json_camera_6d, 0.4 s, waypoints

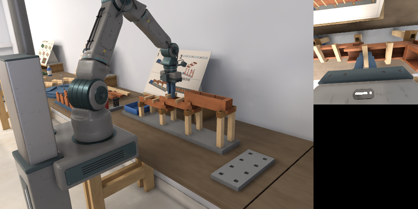R 74 -49 1307, 5 95 32, 65 21 -73, 13. Base. Camera 548, -5 -95 -32
{"arm": {"position": [0.074, -0.049, 1.307], "rotation": [0.758, -0.247, 0.604, 0.651, 0.211, -0.729], "gripper": 0.013}, "base": [0.000, 0.000, 0.000]}

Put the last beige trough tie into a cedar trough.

{"arm": {"position": [0.075, -0.040, 1.310], "rotation": [0.757, -0.248, 0.604, 0.651, 0.212, -0.729], "gripper": 0.006}, "base": [0.000, 0.000, 0.000]}
